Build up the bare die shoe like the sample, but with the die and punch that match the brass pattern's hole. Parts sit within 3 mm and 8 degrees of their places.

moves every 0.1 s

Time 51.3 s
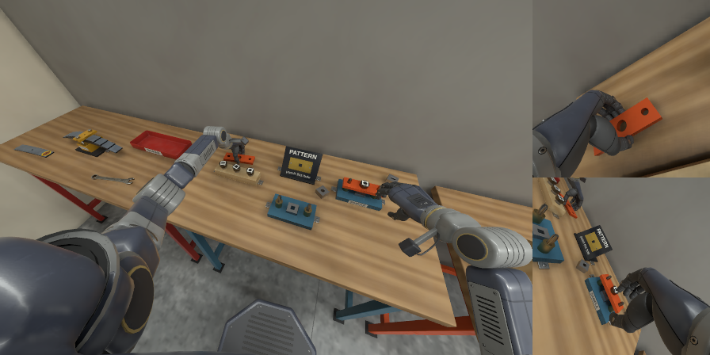C549 R588618322515590540469466589042t515518624i521575626m504576625r488576622l473578609e596620213 L465653415509600498477500403042t516482624i521425625m504425625r488425622l472426609e428598316

L503466496500501500500m501513497e490489503
L510450488e484487501
L518446475501502500500
L528457462
L535473453500502501500
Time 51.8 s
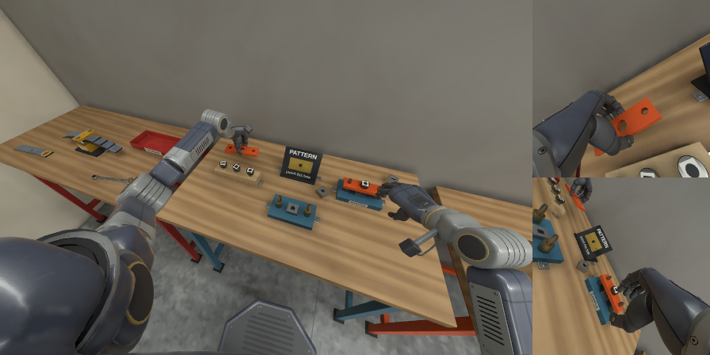C549 R588618322515590540469466589042t515518624i521575626m504576625r488576622l473578609e596620213 L472633405509600499475501403042t516481624i521425626m504425625r488425622l472430609e420596314

L539485449499502500500
L539488449499502500500e499510493
L539490449499502500500e502507496
L539490449500502500500e507507499
L540489448500502500500e511507501
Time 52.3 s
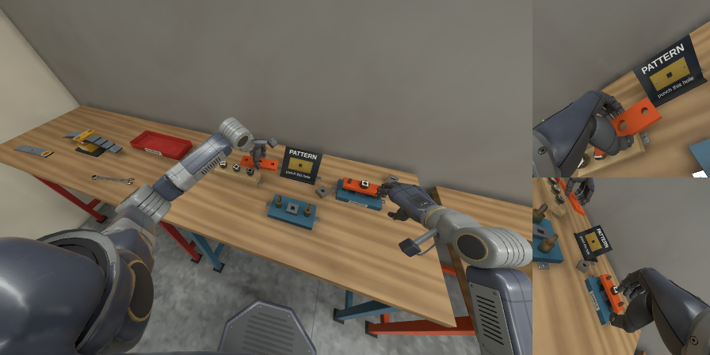C549 R588618322515590540469466589042t515518624i521575626m504576625r488576622l473578609e596620213 L493627377508600498472500404042t516481624i521425626m504425625r488425622l472430609e420602310

L540489448499502500500t501461487r500506498e515504504
L539490449499502500500e518502507
L539490449500502500500e522502508
L539493449500502500500e526501509
L536498452500502500500e527501507
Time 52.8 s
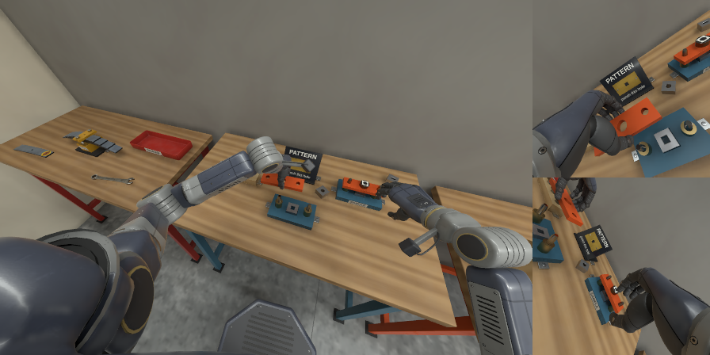C549 R588618322515590540469466589042t515518624i521575626m504576625r488576622l473578609e596620213 L513623352508600498469501405042t516482624i521425625m504425625r487425621l472430609e430604313

L527510464499502500500e520506501
L516518477e511509496
L506514489e503507496
L500504497e500502499
hold
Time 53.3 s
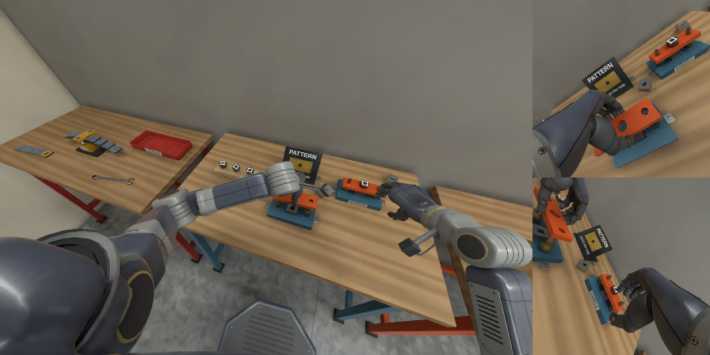C549 R588618322515590540469466589042t515518624i521575626m504576625r488576622l473578609e595620213 L523630338508600497467500406042t516482625i521425625m504425625r487425621l472430609e436607312

hold
Lt500461486r501505499
hold
hold
hold
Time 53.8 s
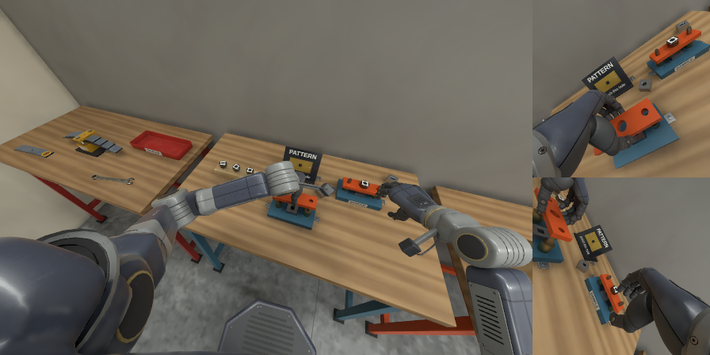C549 R588618322515590540469466589042t515518624i521575626m504576625r488576622l473578609e595620213 L523630339508600497467500406042t515482624i521425625m504425625r488425622l472430609e436607312

hold
hold
L498497499
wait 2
L499498499
L499499499500501500500
L499500500
L498502500500501500500
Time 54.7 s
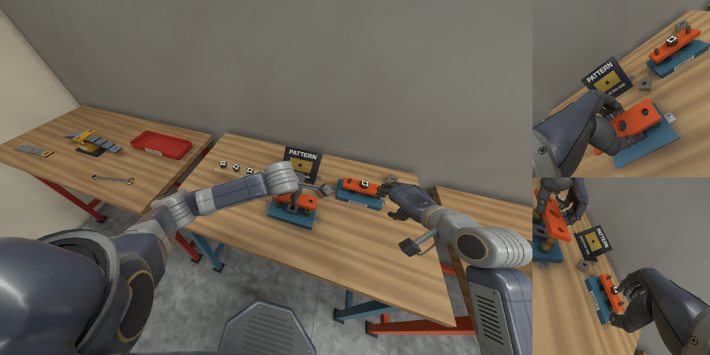C549 R588618322515590540469466589042t515518624i521575626m504576625r488576622l473578609e595620213 L523630339508600497466500406042t515482624i521425625m504425625r488425622l472430609e435607312

L498504499
L499508499
L499514499
L499516499
L499513499
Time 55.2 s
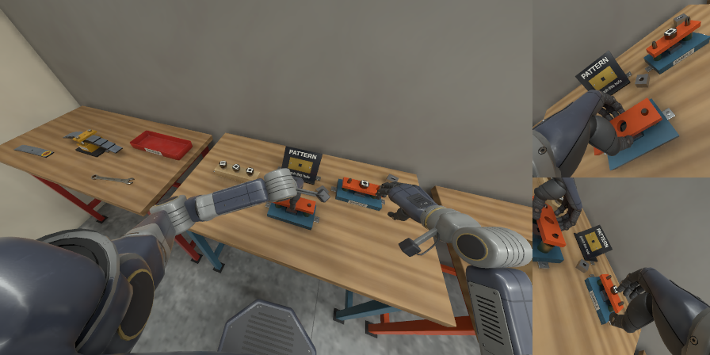C549 R588618322515590540469466589042t515518624i521575626m504576625r488576622l473578609e595620213 L523637339508600496465499406042t515482624i521425625m504425625r488425622l472430609e434611309

L498508499
hold
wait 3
L499499499t501479496i500512498m500507499r500503500
Lt499500500i500501500m500501500r500501500
L499498499t500501500i500498500m500499500r500498500l500498500
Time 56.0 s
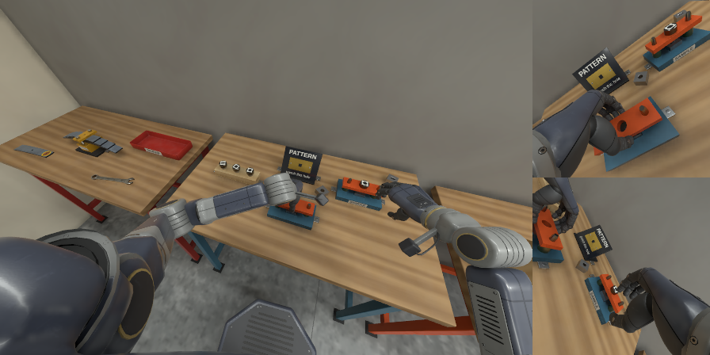C549 R588618323515590540469466589042t515518624i521575626m504576625r488576622l473578609e595620214 L523640339508600497465500406044t515483625i521425626m504425626r488425622l472430609e434612308

Lt500502500i500497500m500497500r500497500l500497500
Lt500502500i500496500m500496500r500496500l500495500
L499497499501501500500t500508500i500493500m500492500r500492500l500488500
L498487499503502500500t500509500i500492500m500491500r500491500l500486500e498493506
L496475500506503500500t500506500i500495500m500495500r500495500e496489509
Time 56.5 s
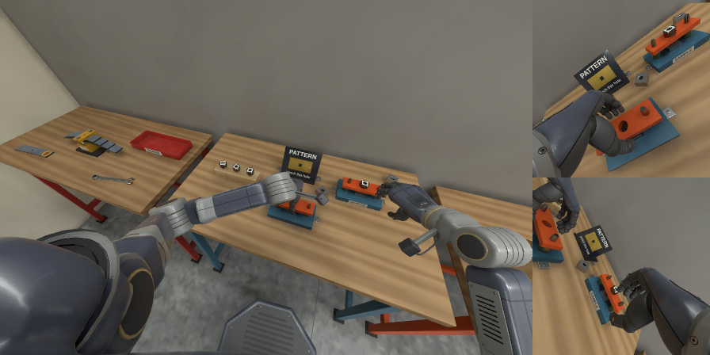C549 R588618323515590540469466589042t515518624i521575626m504576625r488576622l473578609e596620214 L523639339508600498464501407056t515489625i521418626m504418626r488418622l472420610e433611309

L490469505511507500500t500501500l500495500e487489506
L481468511516510500500e474490500
L469477520518512501500e460492490
L461487527517513503500l500499499e451492482
L456496532515514505500l500498499e449489477
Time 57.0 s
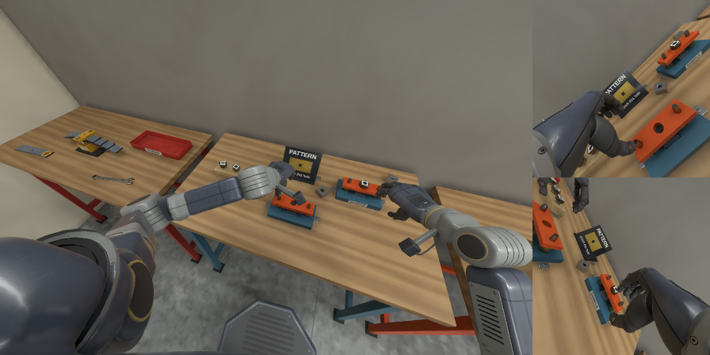C549 R588618323515590540469466589042t515518624i521575626m504576625r488576622l473578609e596620214 L510624349508597525447525419063t515492625i521415626m504414626r488414622l472412610e417605307

L454501534514514507500e451484477
L454502534511514509500l500498499e457475482
L455502534507514511500e463464490
L455502535504513512500e471453499
L456502536501513513500
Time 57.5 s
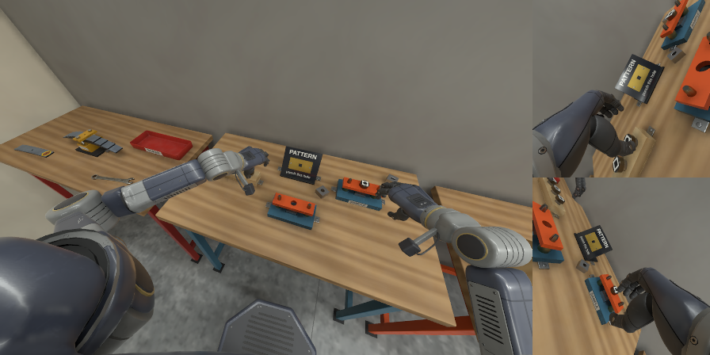C549 R588618323515590540469466589042t515518624i521575626m504576625r488576622l473578609e596620214 L486625369500592540423525441063t515492625i521415626m504414626r488414622l473415610e395589299

L456502536497513514500
L458503534495511514500
L469506526495509512500
L480510517495507509500
L491508507496504505500
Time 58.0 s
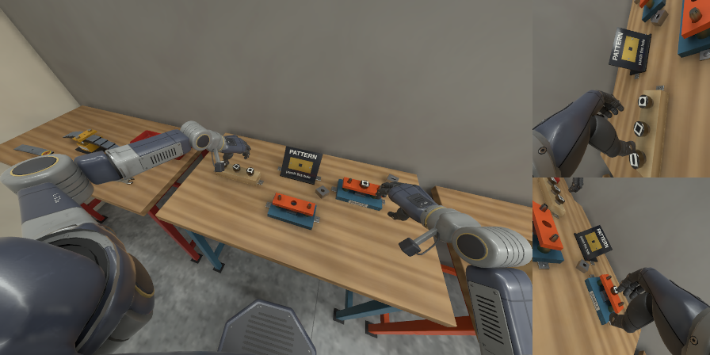C549 R588618323515590540469466589042t515518624i521575626m504576625r488576622l473578609e596620214 L466629385485593534410502456063t515492625i521415626m504414626r488414622l473415610e394570305

L497504501
hold
hold
hold
hold
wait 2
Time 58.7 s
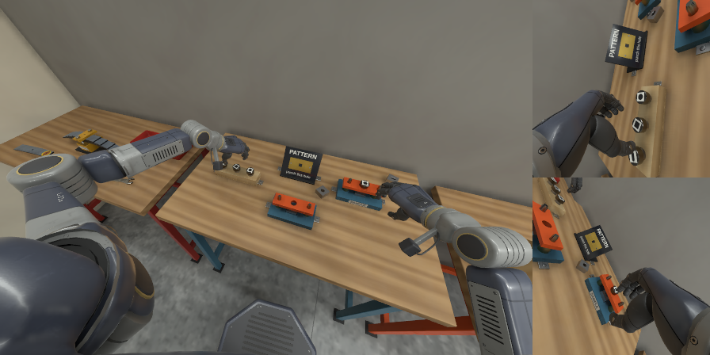C549 R588618323515590540469466589042t515518624i521575626m504576625r488576622l473578609e596620214 L465630386484593532410500457063t515492625i521415626m504414626r488414622l473415610e394570305

L502499498
hold
hold
hold
L499510499t500496500i500504500m500505500r500505500l499499499
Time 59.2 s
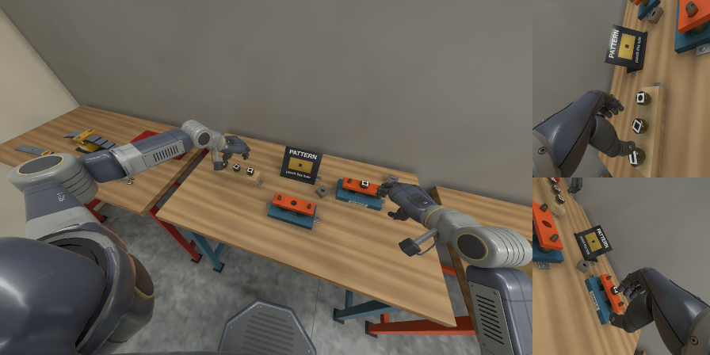C549 R588618323515590540469466589042t515518624i521575626m504576625r488576622l473578609e596620214 L466630386484593532410500457063t515492625i521415626m504414626r488414622l473415610e395570305

L499519499l499499499e502510500
L500523499i500504500m500505500r500505500l499499499e503510501
L500521499t500497500i500503500l499497498e503510501
L500513499t500497499m500502499l499501498
L500504499t501486498i500507499m500504499
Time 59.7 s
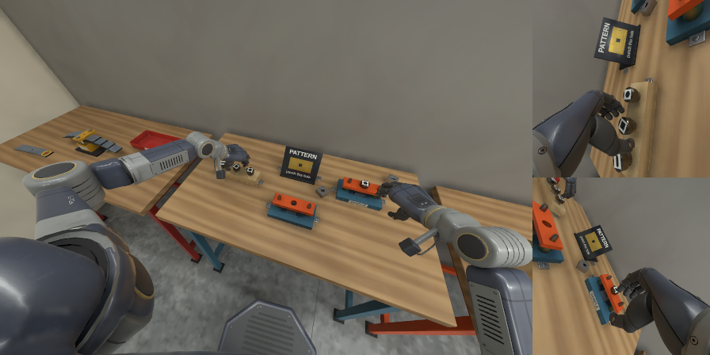C549 R588618323515590540469466589042t515518624i521575626m504576625r488576622l473578609e596620214 L465640385484593532410500457051t515487625i521420626m504420625r488420622l473417611e396575305

Lt500497500i500503500m500501500l499500498
Lt500502500i500499500m500499500l500499499
hold
Lm500499500
Lt500496500i500505500m500504500r500504500l500505500
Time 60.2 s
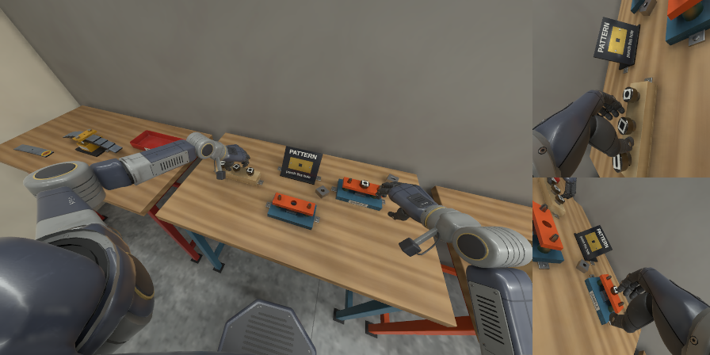C549 R588618323515590540469466589042t515518624i521575626m504576625r488576622l473578609e596620214 L465640385484593532410500457049t515485624i521421626m504421625r488420622l473418609e396575306

Lt500488500i500512500m500512500r500512500l500513500
Li500512500m500512500r500512500l500513500
Lt500490500i500506500m500511500r500511500l500507500
Lt500504500i500501500m500505500l500505500
Lt500496499i500504499m500500499r500505500l500505500
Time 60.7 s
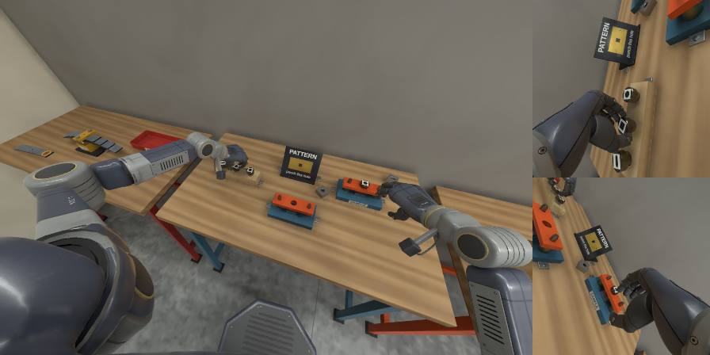C549 R588618323515590540469466589042t515518624i521575626m504576625r488576622l473578609e596620214 L465640386484593532410500457030t515478625i521432626m504434626r488436622l472433609e396575306

Lt501485496i500509497m500502498
Lt502476493i499512496m500503498
L500497499t502479494i499512497m500505499
L500485499i499513497l500501500
L501469498i500514496m501507498
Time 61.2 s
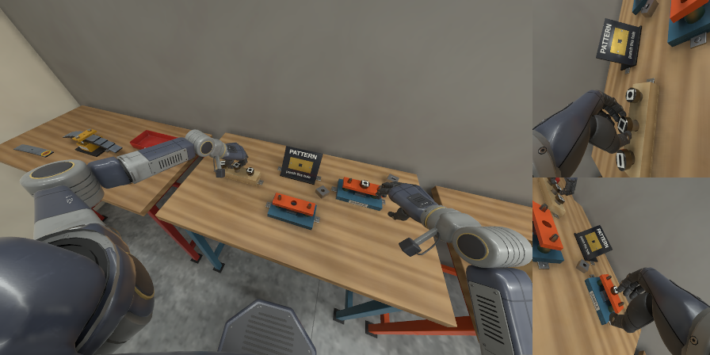C549 R588618322515590540469466589042t515518624i521575626m504576625r488576622l473578609e596620213 L465636385484593532410500457027t516474624i521432626m504432626r488438622l472436609e395574305

L506457494501499500500t501479494i500516495e497476501
L513453488500497500500t501478493m501508497e499469503
L528461477500495500500e505470507
L542474466500494500500e510476511
L549485460500494500500e517484516
